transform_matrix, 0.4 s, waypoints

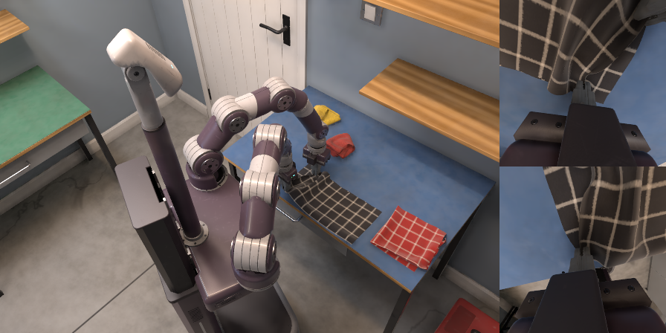R 342 184 774, 5 -1 -100, 27 -96 3, 4. L 481 194 774, -2 -5 -100, -48 87 -3, 2. Base. Camera -91 -702 2066, 21 62 -76, 90 -42 -9
right matrix: 0.960 0.273 0.053 0.342 0.274 -0.962 -0.012 0.184 0.047 0.026 -0.999 0.774; gripper: 0.004
left matrix: -0.875 -0.484 -0.019 0.481 -0.483 0.874 -0.049 0.194 0.040 -0.034 -0.999 0.774; gripper: 0.002
base: 0.000 0.000 0.000

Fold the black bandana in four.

right matrix: 0.960 0.273 0.057 0.344 0.275 -0.961 -0.017 0.173 0.050 0.032 -0.998 0.792; gripper: 0.000
left matrix: -0.882 -0.471 -0.015 0.484 -0.470 0.881 -0.059 0.186 0.041 -0.045 -0.998 0.793; gripper: 0.003
